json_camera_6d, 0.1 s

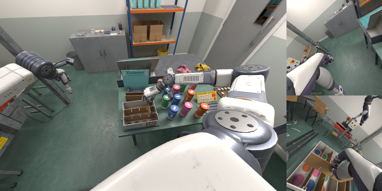R 32 47 685, -12 66 74, -99 1 -17, 0, tips 15 39 124, 24 52 126, 6 53 125, -10 43 56, -22 42 51. L -433 -59 559, 0 65 76, 53 64 -55, 96, tips 15 12 123, 21 -106 124, 4 -106 125, -13 -107 122, -28 -104 102. Base. Camera 736, 0 -65 -76
{"right": {"position": [0.032, 0.047, 0.685], "rotation": [0.122, 0.754, -0.646, -0.985, 0.012, -0.172], "gripper": 0.000, "thumb": [0.015, 0.039, 0.124], "index": [0.024, 0.052, 0.126], "middle": [0.006, 0.053, 0.125], "ring": [-0.010, 0.043, 0.056], "little": [-0.022, 0.042, 0.051]}, "left": {"position": [-0.433, -0.059, 0.559], "rotation": [0.846, -0.405, 0.347, 0.533, 0.642, -0.551], "gripper": 0.096, "thumb": [0.015, 0.012, 0.123], "index": [0.021, -0.106, 0.124], "middle": [0.004, -0.106, 0.125], "ring": [-0.013, -0.107, 0.122], "little": [-0.028, -0.104, 0.102]}, "base": [0.000, 0.000, 0.000]}

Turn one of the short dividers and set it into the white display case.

{"right": {"position": [0.036, 0.056, 0.687], "rotation": [0.153, 0.750, -0.644, -0.981, 0.036, -0.192], "gripper": 0.000, "thumb": [0.016, 0.049, 0.120], "index": [0.022, 0.046, 0.123], "middle": [0.006, 0.049, 0.123], "ring": [-0.010, 0.043, 0.055], "little": [-0.021, 0.041, 0.051]}, "left": {"position": [-0.433, -0.059, 0.559], "rotation": [0.846, -0.405, 0.347, 0.533, 0.642, -0.551], "gripper": 0.096, "thumb": [0.015, 0.012, 0.123], "index": [0.021, -0.106, 0.124], "middle": [0.004, -0.106, 0.125], "ring": [-0.013, -0.107, 0.122], "little": [-0.028, -0.104, 0.102]}, "base": [0.000, 0.000, 0.000]}
